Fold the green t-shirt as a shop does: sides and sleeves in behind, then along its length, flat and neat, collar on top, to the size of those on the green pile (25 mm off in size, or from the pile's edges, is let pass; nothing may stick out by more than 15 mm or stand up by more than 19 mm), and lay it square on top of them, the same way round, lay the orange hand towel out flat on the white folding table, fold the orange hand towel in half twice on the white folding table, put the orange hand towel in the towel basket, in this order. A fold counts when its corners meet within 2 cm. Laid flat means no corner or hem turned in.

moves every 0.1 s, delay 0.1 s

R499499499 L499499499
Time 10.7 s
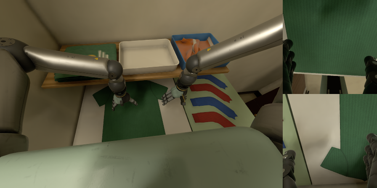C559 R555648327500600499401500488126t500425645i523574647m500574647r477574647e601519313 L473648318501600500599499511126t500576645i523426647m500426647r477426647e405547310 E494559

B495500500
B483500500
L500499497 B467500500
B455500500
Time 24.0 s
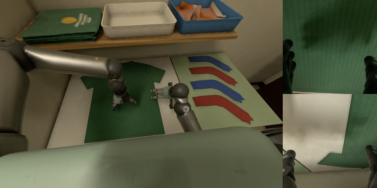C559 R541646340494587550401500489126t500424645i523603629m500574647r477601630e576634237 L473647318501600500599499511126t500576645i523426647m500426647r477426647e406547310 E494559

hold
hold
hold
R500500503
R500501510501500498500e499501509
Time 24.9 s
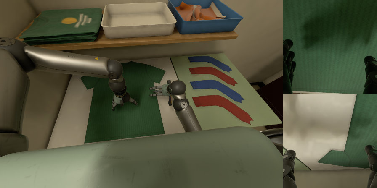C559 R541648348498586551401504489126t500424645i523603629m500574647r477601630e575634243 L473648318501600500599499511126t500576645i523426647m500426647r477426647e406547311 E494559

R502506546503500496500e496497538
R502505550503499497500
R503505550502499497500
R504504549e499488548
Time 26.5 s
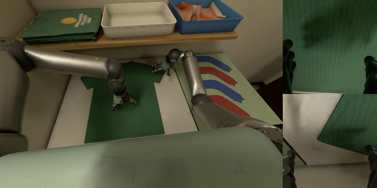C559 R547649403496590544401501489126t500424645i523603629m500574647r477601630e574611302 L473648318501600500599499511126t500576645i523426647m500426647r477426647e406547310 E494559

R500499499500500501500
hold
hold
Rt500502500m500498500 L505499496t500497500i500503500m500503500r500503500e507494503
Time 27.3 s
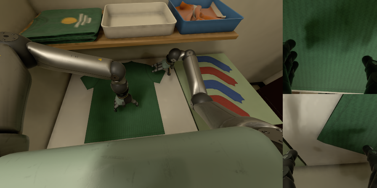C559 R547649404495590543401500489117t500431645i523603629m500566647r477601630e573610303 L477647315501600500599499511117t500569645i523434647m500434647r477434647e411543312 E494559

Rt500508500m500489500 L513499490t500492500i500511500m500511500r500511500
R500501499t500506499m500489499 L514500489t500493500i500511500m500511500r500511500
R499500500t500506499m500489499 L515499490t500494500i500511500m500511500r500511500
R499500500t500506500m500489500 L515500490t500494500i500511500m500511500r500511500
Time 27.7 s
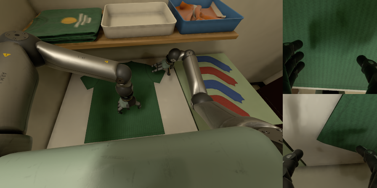C559 R547650404495590543401500489097t500440646i523603629m500555647r477601630e574610303 L482648311501600500599499511097t500560646i523445647m500445647r477445647e416545314 E494559

R500500500t500507500m500489500 L515500489t500493500i500511500m500511500r500511500
R500499500t500508500m500489500 L515500488t500492499i500511500m500511500r500511500
R499500500t500509500m500488500 L516500488t500491499i500512500m500512500r500512500
R499500500499500499500t500509500m500488500 L517500488t500490500i500512500m500512500r500512500e523495503
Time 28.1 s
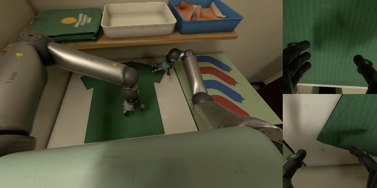C559 R547651405495590543401500489075t500448645i523603629m500541646r477601630e574610303 L490648306501600500599499511075t500552645i523459647m500459647r477459647e424547316 E494559

R499500500t500509500m500488500 L517499487t500490500i500512500m500512500r500512500e525487503
R499500500500500500500t500509500m500495500 L516499487t500490500i500505500m500505500r500505500
R500499500t500509500m500495500 L517500487t500490500i500505500m500505500r500505500
R499501499t500509500m500496500 L517501486500500500500t500490500i500504500m500504500r500504500
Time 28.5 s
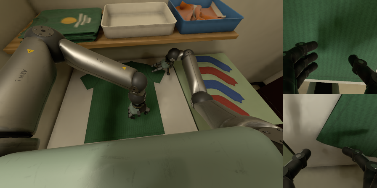C559 R547651405495590543401500489056t500456645i523603629m500530647r477601630e574609304 L496648302500600500599500511055t500543645i523470647m500470647r477470647e432543317 E494559

R499500500t500510500 L517500487t500489500
R499500501t500511500m500498500 L517500487t500497499i500503499m500503499r500503499
Rt500504499m500493499r500501499 L517500487t500486497i500508498m500508498r500508498
R499500500t500514496i500497502m500478493r500498501 L517501486t500498500i500500499m500500499r500500499
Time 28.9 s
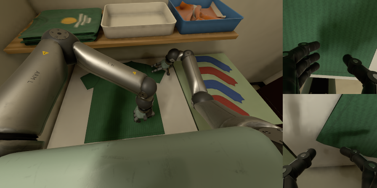C559 R547652406495590543401500489042t500466645i523603629m500526646r477601630e575609304 L504649296500600500599500511041t500533645i523474647m500474647r477474647e441545317 E494559

Rt500502499i500500499m500501500r500501499 L516502486t500496500i500499500m500499500r500499500
R500500500t500503500i500501499r500503497 L516502487501500500500
R500500500r500504496 L515502488i500498501m500498501r500498501
R499500500r500504496 L514502488
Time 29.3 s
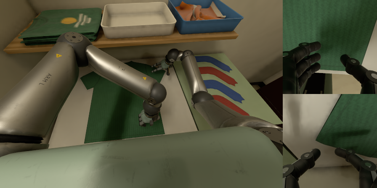C559 R547653406495590543401500489030t500473644i523601630m500520645r477599632e575609304 L512649291500600500599500511036t500529645i523475646m500475646r477475646e451547317 E494559

R499500500499500500500 L514502488
R499499500 L514503488
R499499500 L513503488
R499500499 L512503489
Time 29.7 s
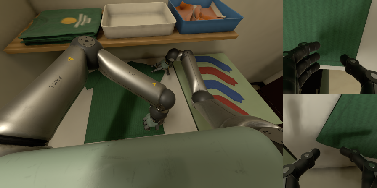C559 R547653407495591542401500489036t500473644i523603629m500526646r477599632e574608305 L519651285500600500599500511036t500528645i523474647m500474647r477474647e460550315 E494559

R499500500 L512502489
R499500500 L512502490
L511503490
R499500499 L511503490
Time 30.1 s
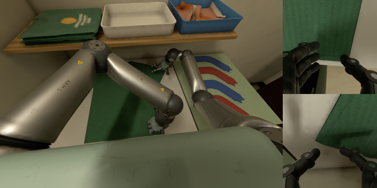C559 R547654407495591542401500489036t500473644i523603629m500526646r477599632e574608305 L524652282500600500599500511036t500528645i523474647m500474647r477474647e465551314 E494559

L510502491
L506501494
hold
hold
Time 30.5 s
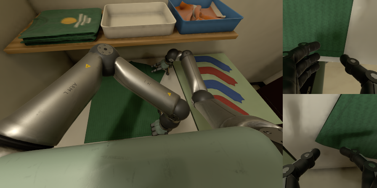C559 R546654407495591542401500489036t500473644i523603629m500526646r477599632e574608305 L528653279500600500599500511036t500528645i523474647m500474647r477474647e470553312 E494559

hold
hold
hold
R499498500 L499499498
hold
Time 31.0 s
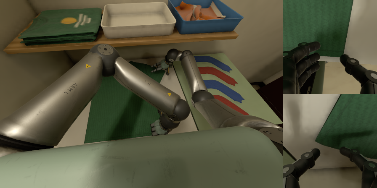C559 R546654408495591542401500489036t500473644i523603629m500526646r477599632e574608305 L528653279500600500599500511036t500528645i523474647m500474647r477474647e470553312 E494559

R499498499
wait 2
R499502498 L499502499
R499505498 L499506500
R500507498 L499509500
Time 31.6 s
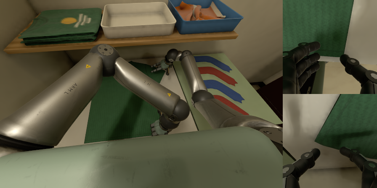C559 R546655407495591542401500489036t500473644i523603629m500526646r477599632e575608305 L528655279500600500599500511036t500528645i523474647m500474647r477474647e470554312 E494559

R500508498 L499509500
R499507498 L499508501
R499506498 L499507501
R499503499
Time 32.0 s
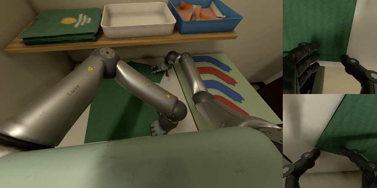C559 R546658407495591542401500489036t500473644i523603629m500526646r477599632e575608304 L527658279500600500599500511036t500528645i523474647m500474647r477474647e470555312 E494559

hold
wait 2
R499499499 L499500499
R499500499 L499501499
R499501500 L499502499
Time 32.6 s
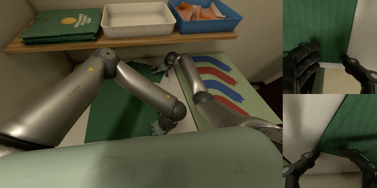C559 R546659407495591542401500489036t500473644i523603629m500526646r477599632e576609304 L527659279500600500599500511036t500528645i523474647m500474647r477474647e470556312 E494559

R499501500 L500502499
R499501500 L500502499
R499501500 L499502499
R500501500 L499502499
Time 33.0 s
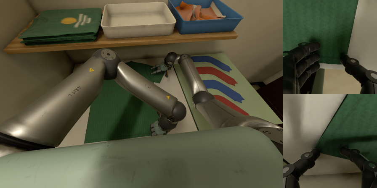C559 R546661408495591542401500489036t500473644i523603629m500526646r477599632e576608304 L528660279500600500599500511036t500528645i523474647m500474647r477474647e470557312 E494559

R500501500 L499502500
R499502500 L499502499
R499502500
Rt500499501
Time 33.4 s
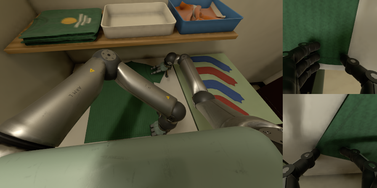C559 R546661408495591542401500489036t500473644i523603629m500526646r477599632e576608305 L527661279500600500599500511036t500528645i523474647m500474647r477474646e471557312 E494559

L500502500
Rm500500501
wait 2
Rt500503500m500497500r500504497 L499502499t500497500i500503500m500503500r500503500
R498503499t500505500m500495500 L498502499t500496500i500505500m500505500r500504500
R497503499m500495500 L497501499
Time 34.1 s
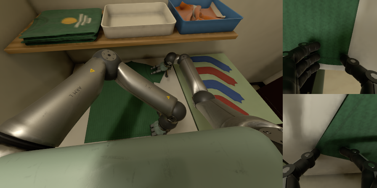C559 R546661409495591542401500489035t500473645i523603629m500525647r477600632e576608305 L528661280500600500599500511035t500528645i523474647m500474647r477474646e471557312 E494559

R496502498t500505500m500495500 L496501499t500496500i500505500m500505500r500504500
R496502498t500505500m500495500 L497502499t500496500i500505500m500505500r500504500
R496503498t500505500m500495500 L497502499t500496500i500505500
R496503498t500505500m500495500 L497501499t500496500i500504500m500504500r500503500
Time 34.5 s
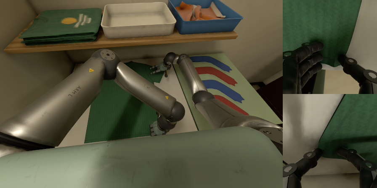C559 R545661409495590542401500489025t500478645i523603629m500520647r477603629e575608305 L526661279500600500599500511026t500523644i523480646m500480646r477479646e470557312 E494559

R496503498t500505500m500495500 L497501499t500496500i500504500m500504500r500503501
R496503498m500495500 L497502499t500496500i500504500m500504500r500503501
R496503498t500504500m500495500 L496502499t500496500i500504500m500504500r500503501
R496503498t500504500m500495500 L496501499t500496501i500504501m500504501r500503501
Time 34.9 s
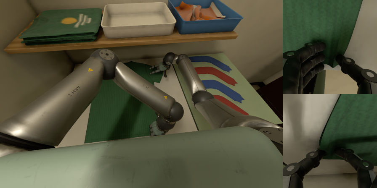C559 R544661409495590542401500489015t500482645i523603629m500515647r477603629e575608305 L525661279500600500599500511017t500519644i523485646m500484646r477483646e469557312 E494559

R497503498t500504500m500495500 L497502499t500496501i500504501m500504501r500503501
R497503498t500504500m500495500 L497502499t500496501i500504501m500504501r500503501
R496503498t500504500m500495500 L496502499t500495500i500505500m500505500r500504501
Rt500504500m500495500 Lt500494500i500506500m500506500r500504501
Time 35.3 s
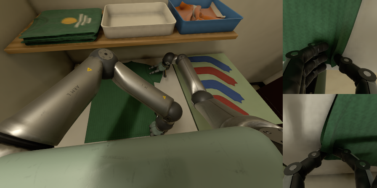C559 R543661409495590542401500489005t500487644i523603629m500510647r477603629e574608305 L524661279500600500599500511008t500515645i523490647m500489647r477488646e468557313 E494559

R498503498m500495500 L498502500t500494500i500506500m500506500r500504501
Rt500504500m500495500 Lt500494500i500506500m500506500r500505501
Rt500500501m500494500 L499502499t500498499i500506499m500507499r500505500
Rt500505498i500499501m500490496r500499501 L499502499m500502499r500506500
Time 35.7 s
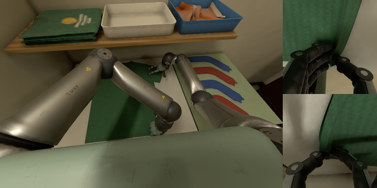C559 R542661409495590542401500489001t500488645i523603629m500507647r477603629e574608305 L524660279500600500599500511002t500512646i523495647m500492648r477493647e467557313 E494559

Rt500519491i500495504m500472483r500496503 Lt500491496i500504498m500506497r500504498
Rt500531482i500494505m500458467r500494505 Lt500478489i500509495m500512494r500509495
Rt500534478i500494505m500454461r500494505 Lt500468481i500514492m500518491r500514492
R500504498i500494505m500455461r500494505 L499501499t500466478i500514492m500521490r500514492
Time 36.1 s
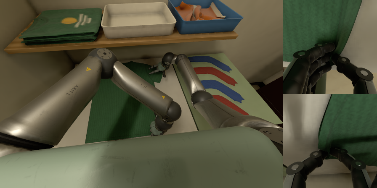C559 R542661409495590542401500489000t500488645i523599632m500505647r477599632e574608305 L524660279500600500599500511000t500511645i523501645m500493647r477499645e467557313 E494559

Ri500494505r500494505
Rt500533479i500493505m500455462r500493505 Lt500471480i500506497r500504498
Ri500493504r500493505
Ri500494504r500496503 Lr500499501
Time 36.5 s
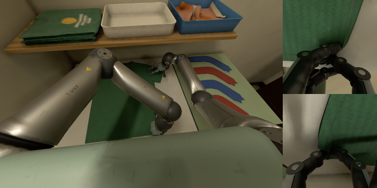C559 R542661409495590542401500489000t500489645i523593637m500505647r477593637e574608305 L524660279500600500599500511000t500505643i523509641m500489648r477512638e467557313 E494559

R499501498500500499500i500493504r500496503 L498501499
R496495498501501499500i500493504r500498501 L497499499
R494488498i500493504r500499500 L497496499
R491483497502500500500i500493504r500501499 L497494498r500501500
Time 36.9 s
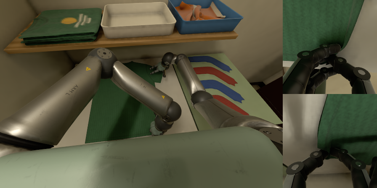C559 R541660408496590543401500489000t500489645i523588640m500505647r477588641e574608305 L523660279500600500599500511000t500505643i523509641m500489648r477511639e467557313 E494559

R489482497503500500500i500494503 L496493497m500526488
R487483497504500500500 L496493498
R486483497504500500500 L496493499t500477483m500528487
R485486497504500501500i500497501 L497494499500500500500t500485490i500501500
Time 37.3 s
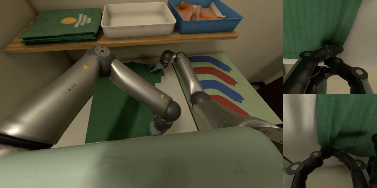C559 R537653408496588546401501489000t500489645i523580644m500505647r477584643e572609304 L522657278500600500599500511000t500494637i523514638m500487650r477512639e466555313 E494559

R485488497504500501500 L497494499t500488492
R486490497504500500500 L497494499t500488492i500502500m500531486r500502500
R489492498503500500500 L497496499t500485491m500534484r500504499
Lt500514509i500482509m500512496r500484508
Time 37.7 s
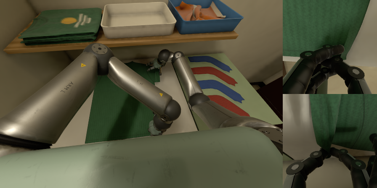C559 R530648407495585552401501489000t500489645i523578645m500505647r477584643e571611303 L521655278500600500599500511000t500492637i523515638m500484651r477513639e465553314 E494559

Lt500514508i500481508
hold
Lm500509496
R499499498 Lt500486493i500507496m500518492r500507496
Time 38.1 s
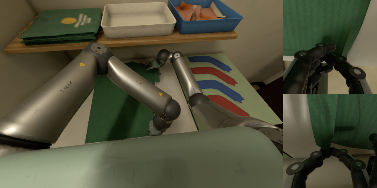C559 R530647407495585552401500489000t500489645i523578645m500505647r477584643e571611303 L521655278500600500599500511000t500501642i523499646m500489650r477499646e465553314 E494559

Lt500502500i500499500m500506497r500499500
Lt500502500i500498501m500504498
Lr500495502
Lt500502500i500498501
